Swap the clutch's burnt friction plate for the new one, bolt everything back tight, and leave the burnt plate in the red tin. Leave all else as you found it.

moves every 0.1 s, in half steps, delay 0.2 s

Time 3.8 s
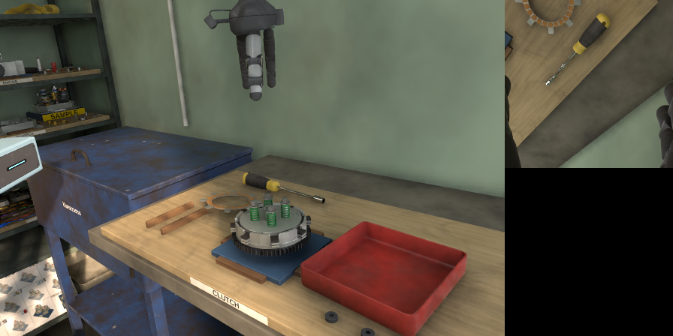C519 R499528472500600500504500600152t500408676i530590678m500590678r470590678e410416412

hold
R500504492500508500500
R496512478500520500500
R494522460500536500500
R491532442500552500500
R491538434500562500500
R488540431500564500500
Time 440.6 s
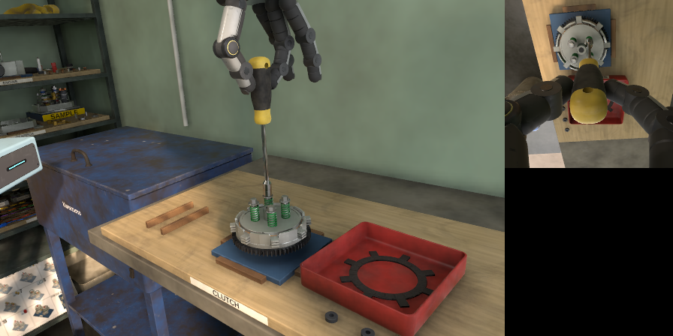C519 R501517407500600500584500554026t500474675i530594676m500524677r470594676e393407400

R499500498500590500500
R500500500500590500500
R500500500500588500500
R500500500500588500500
R500500500500590500500
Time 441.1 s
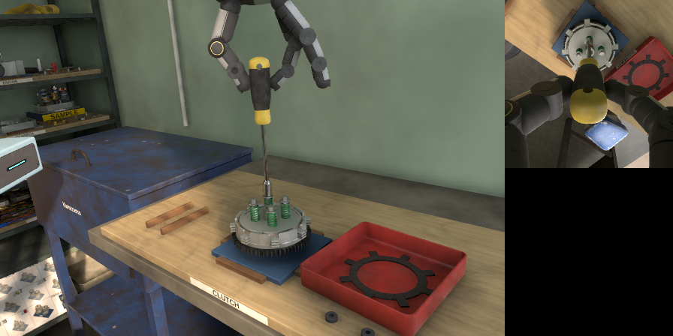C519 R501517407500600500597500476026t500474675i530594676m500524677r470594676e393407404

R499500498500590500500
R499500498500588500500
R498500501500588500500
R498500501500590500500
R498500501500590500500
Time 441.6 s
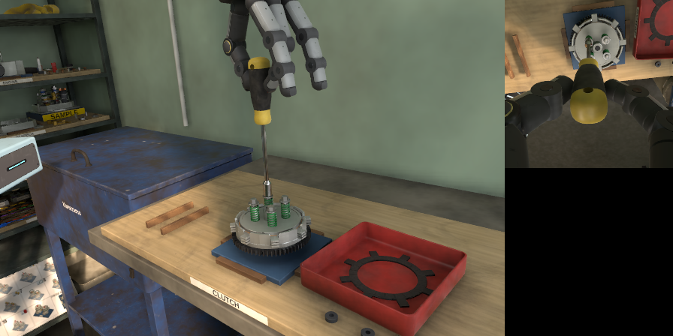C519 R501518407500600500550500414026t500474675i530594676m500524677r470594676e393407408

R500500500500588500500
R500500500500588500500
R499500498500590500500
R498500501500590500500
R498500501500588500500
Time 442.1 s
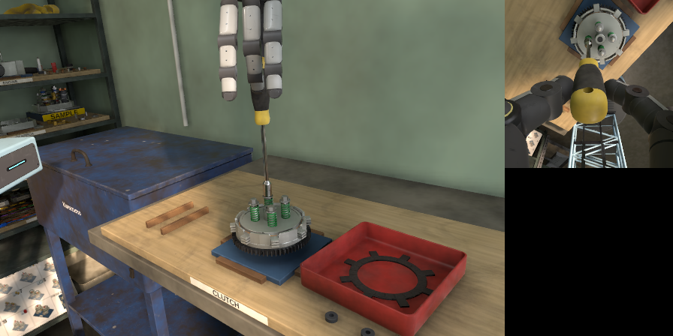C519 R501518407500600500472500404026t500474675i530594676m500524677r470594676e393407413

R500500500500588500500
R500498500500590500500
R500498500500590500500
R501500502500588500500t500512496m500483494e501502512
R500500500500560500500t500505499m500493498
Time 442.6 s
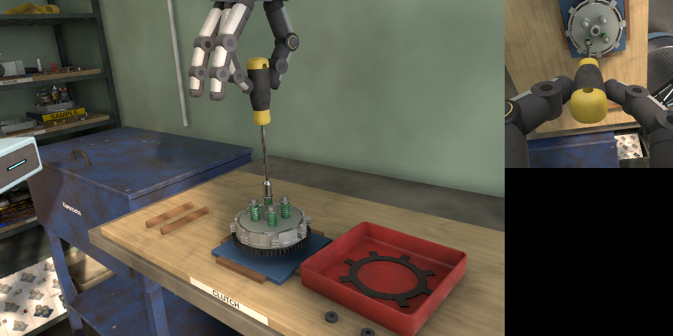C519 R501518407500600500411500454026t500474675i530594676m500524677r470594676e393407417

R499500498498526501500t500499500m500500501
Rm500501500
Rt500499500
Rt500499500m500500499
R500500500t500498500i500502499m500502500r500502499
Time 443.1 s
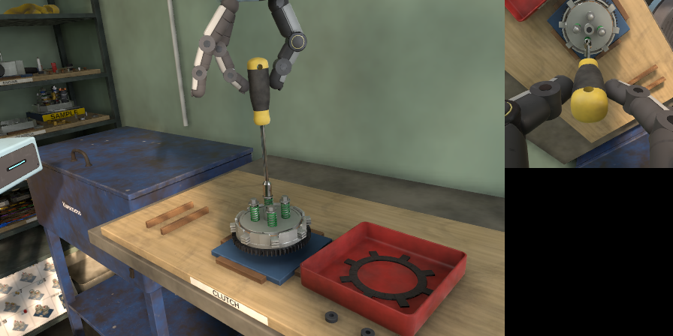C519 R501518407500600499401500488030t500472676i530594676m500526678r470594676e393407418

Rt500495500m500504500
Rm500504500
Ri500512494r500512494
Ri500516492r500520489
Ri500521488m500501500
Ri500515490r500515490
